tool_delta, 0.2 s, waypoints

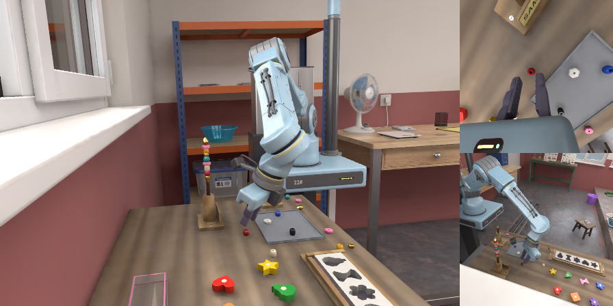R 40 285 713, -35 91 23, 54 0 84, 24. Camera 330, -1 19 98, 100 4 0

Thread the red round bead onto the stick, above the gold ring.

R498498516500500500500
